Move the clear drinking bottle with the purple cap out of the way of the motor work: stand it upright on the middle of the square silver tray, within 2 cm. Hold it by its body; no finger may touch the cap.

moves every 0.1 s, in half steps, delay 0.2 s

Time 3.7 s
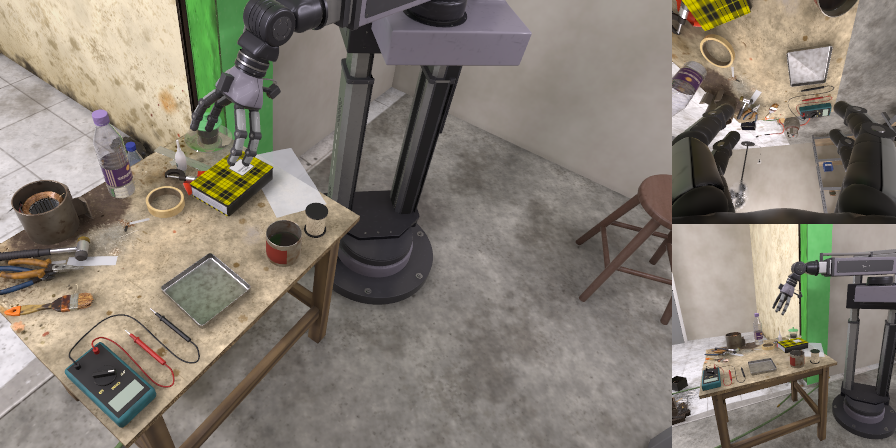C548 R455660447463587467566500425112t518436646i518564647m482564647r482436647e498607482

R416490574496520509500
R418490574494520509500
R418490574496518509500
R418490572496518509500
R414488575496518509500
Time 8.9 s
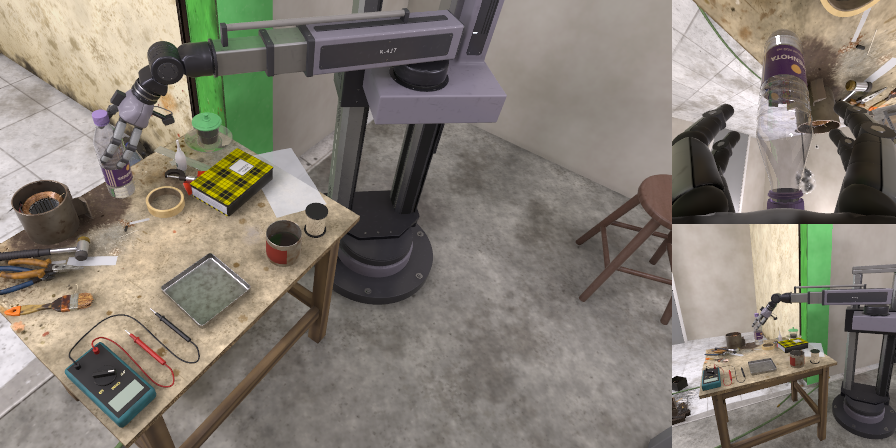C548 R384699483442579479534500406112t518436646i518564647m482564647r482436647e444650504

hold
Rt500505500i500498499m500498499r500502499
Rt500510500i500493499m500493499r500507499
Rt500513500i500489500m500489500r500511500
Ri500488500m500488500r500512500
Ri500487500m500487500r500513500
Rt500503500i500488500m500488500r500512500
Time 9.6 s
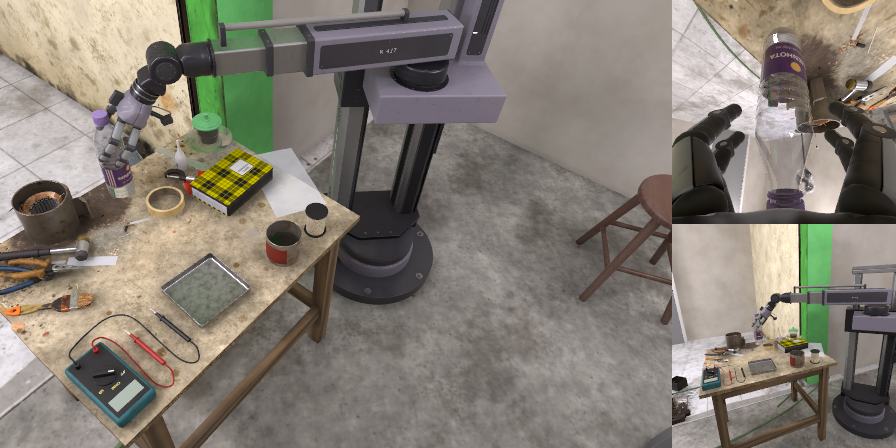C548 R384699483442579479534500406090t518448646i518554647m482554647r482446647e444650504

Rt500504500i500488500m500488500r500512500
Rt500506500i500488500m500488500r500512500
Rt500508500i500489500m500489500r500511500
Rt500509500i500495500m500495500r500505500
Rt500509500i500496500m500496500r500504500
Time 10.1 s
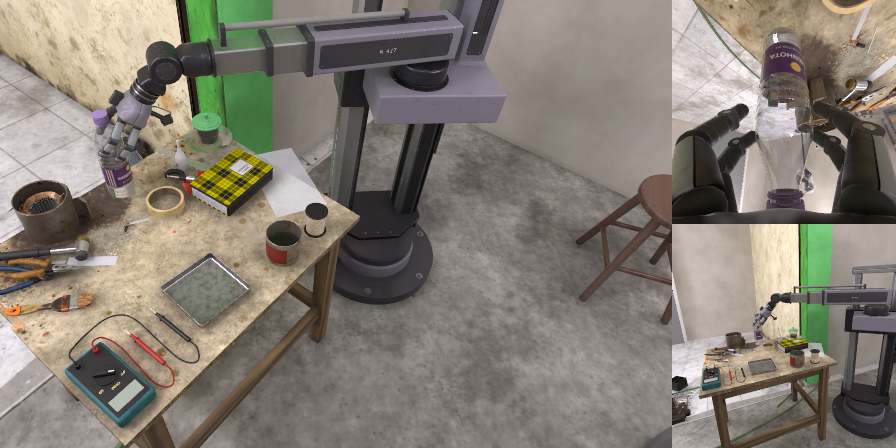C548 R384699483442579479534500406068t518454646i518538647m482538647r482462646e444650504

Rt500501500i500498500m500498500r500502500
Rt500502500i500492499m500492499r500508499
Rt500505499i500486497m500486497r500515497
Rt500509499i500482496m500482496r500519496
hold
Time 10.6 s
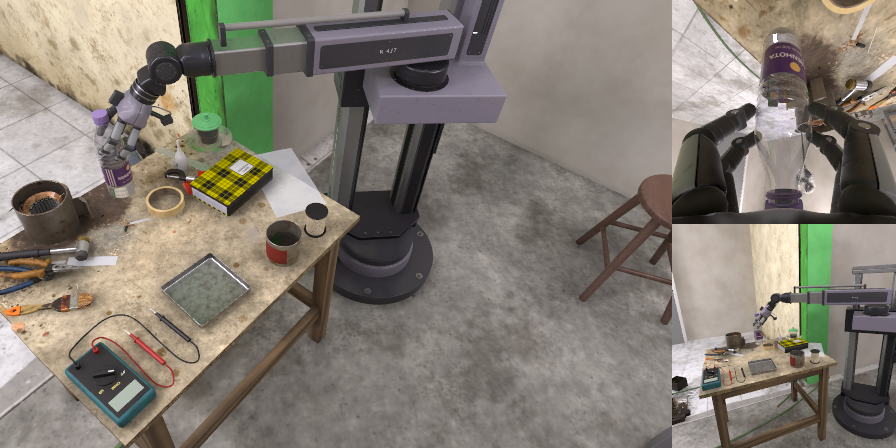C548 R384699483442579479534500406054t518463646i518533646m482533646r482464647e444650504

Ri500485497m500485497r500519496
Ri500486497m500486497
hold
hold
R500496500
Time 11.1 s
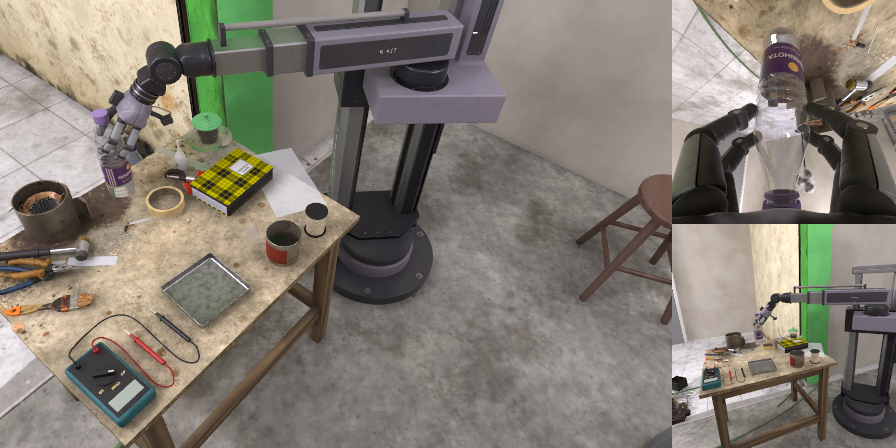C548 R384699483442579479534500406051t518464646i518531646m482531646r482465646e444650504

R500482500e500482500
R500464500e500466500
R500452500e502456502
R500448502e502452502
R500454502e500454500
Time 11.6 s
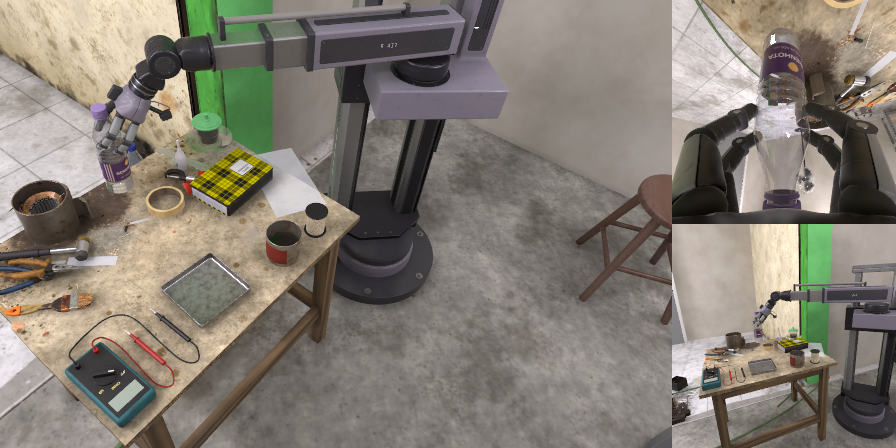C548 R384694483442578479534500406051t518464646i518531646m482531646r482465646e444647504

R500470500e500468500
hold
hold
hold
hold
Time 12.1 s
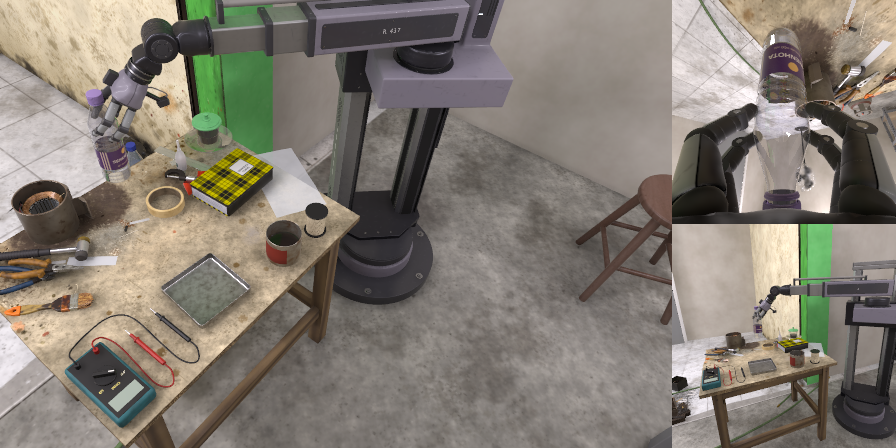C548 R384686483442579479534500406051t518464646i518531646m482531646r482465646e443638504

R510498490500498500500
R520498478500496500500
R534498463500492500500
R544500453500490500500
R556500441500488500500
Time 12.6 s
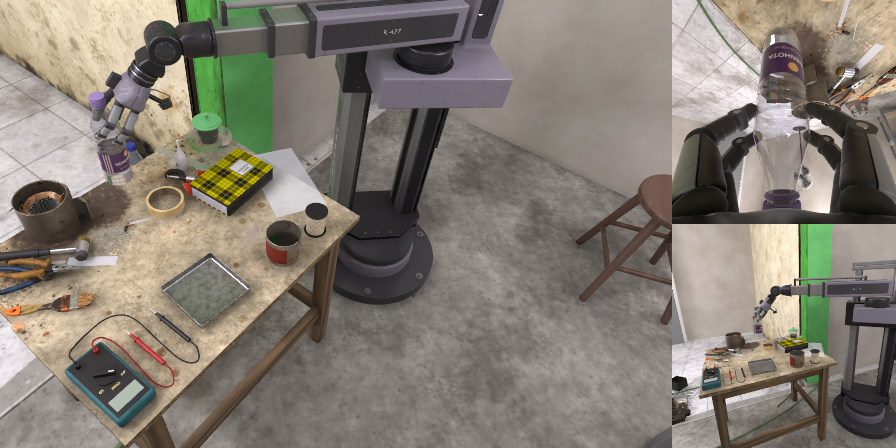C548 R387686480442578478536500407051t518464646i518531646m482531646r482465646e445638503

R563500432500486500500
R568500425500484500500
R571500422500482498500
R576500417500482498500
R575500419500484500500
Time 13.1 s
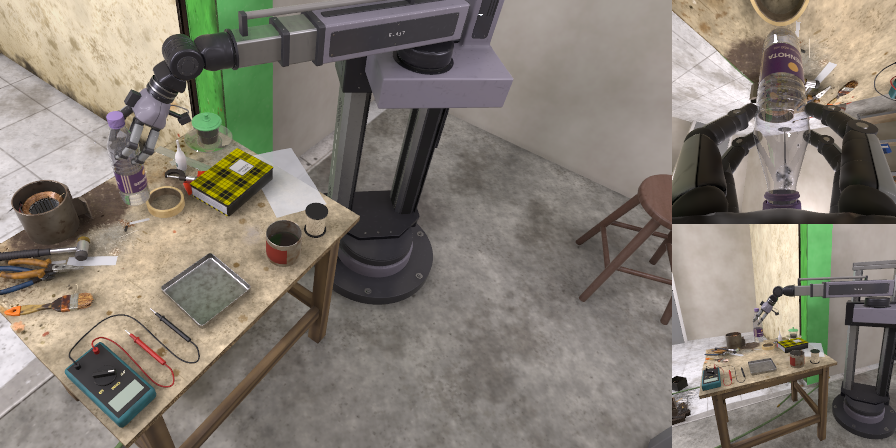C548 R405686460446579470548500412051t518464646i518531646m482531646r482465646e460638491

R576498417500482500500
R574500417500482500500
R573500420500482498500
R574500417500482498500
R574498417500482498500
